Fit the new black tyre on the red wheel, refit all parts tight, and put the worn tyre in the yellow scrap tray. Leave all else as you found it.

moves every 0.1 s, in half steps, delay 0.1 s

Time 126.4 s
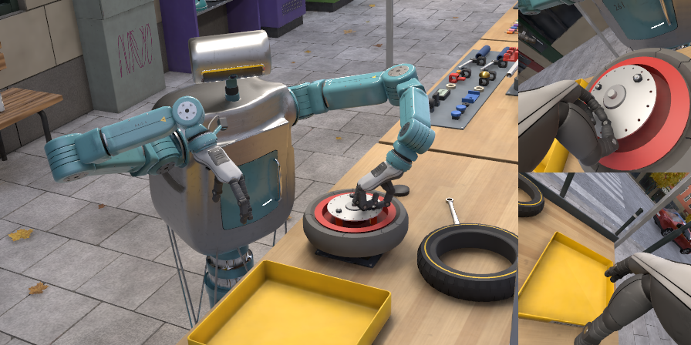C525 R470680597500600500561500421096t515488623i521606624m504606625e384651609 L555718646501600501592499539002t518466606i519442607m507457568e586658724

L501498503499398502500e493438562
L499498502499416502500t500498499i500504498m500500497
L499498502499438502500
L497498501500452500500e465432497
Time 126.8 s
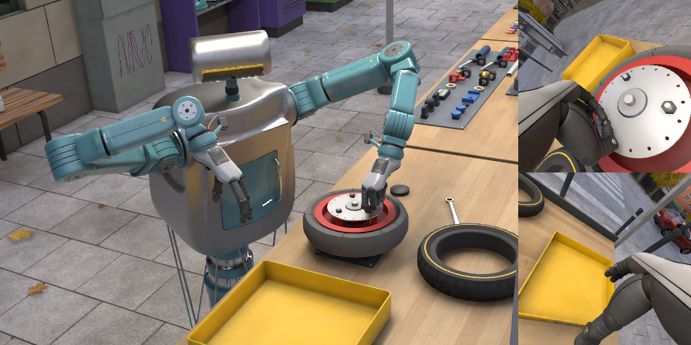C525 R470680597500600500561500421096t515488623i521606624m504606625e384651610 L555718647500600500547500588002t518466606i518442608m507456565e584646733

L498498499501456498500m500499498
L499498502499458497500e446422482
L499498502499456497500e459446484
L499500502501454498500e476472489
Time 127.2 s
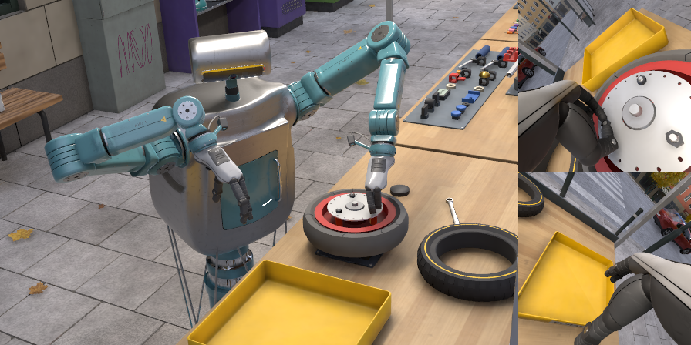C525 R470680597500600500561500421096t515488623i521606624m504606625e384651610 L555718647500600500516500599002t517466606i518442608m507456563e575632730

L499500502501452498500e495496493
L499500502501450498500e510516494
L500498500499450497500e518526492
L500500500499432497500e523538479
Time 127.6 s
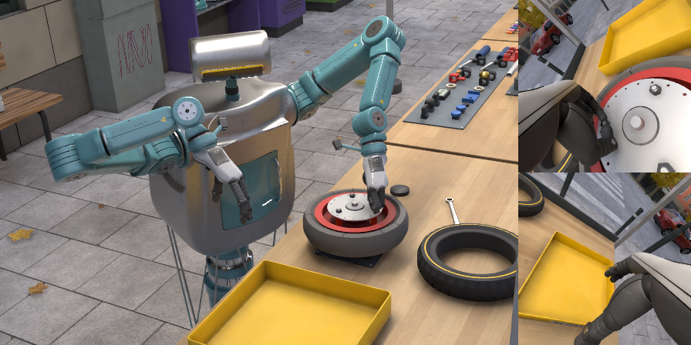C525 R470680597500600500561500421096t515488623i521606624m504606625e384650610 L555718647499600501480499598002t517466606i518442608m507455563e576634729

L499500502501406498500e507532447
L499498502501388498500
L497498501501384498500e447484402
L497498501500382496500
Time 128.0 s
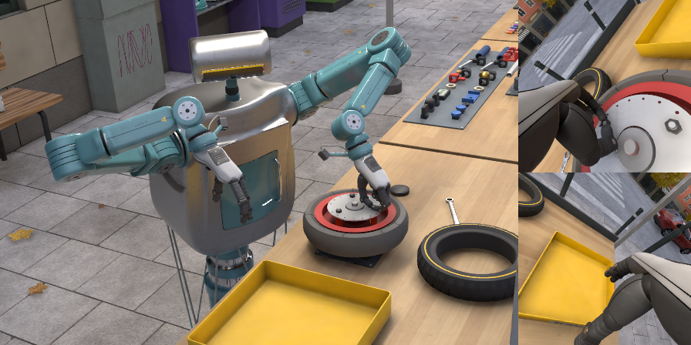C525 R470680597500600500561500421096t515488623i521606624m504606625e384650610 L555718647499600500422499562002t517466606i518442608m507455563e572636715

L497498501502382496500e437496408
L496498500501382498500e454522418
L496498500501384498500
L496498500503414499500
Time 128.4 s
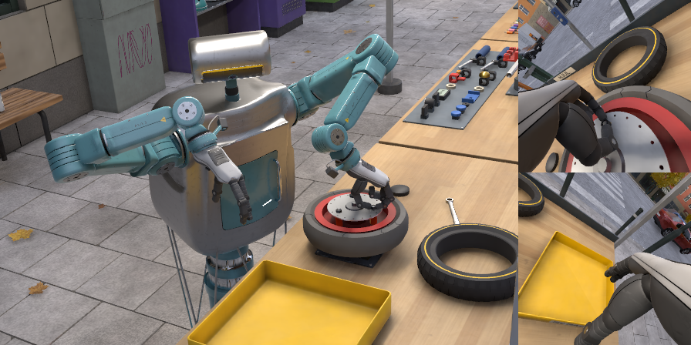C525 R470680597500600500561500420096t515488623i521606624m504606625e384651610 L555717648499600499402499481002t517466606i518442608m507455563e563639698

L497498501504458497500
hold
hold
L498500499500502500500t501499500
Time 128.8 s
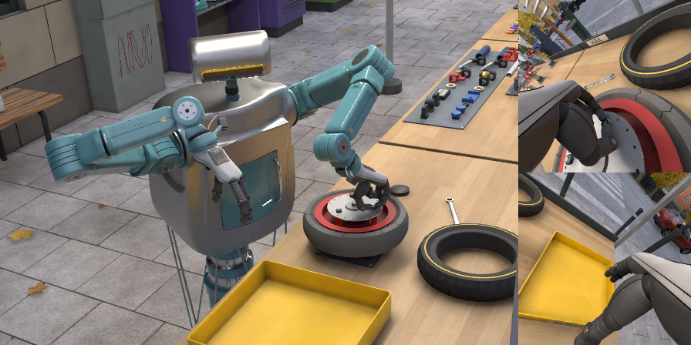C525 R470680597500600500561500421096t515488623i521606624m504606625e384651610 L555717648500600500411500454002t518466606i518442608m507455563e561641695

L498500499500504500500i500502499
L500498500500512500500t499500500i500500501
L500498500500552500500t500501500i500499500
L503500499500594500500t500502500i500498500
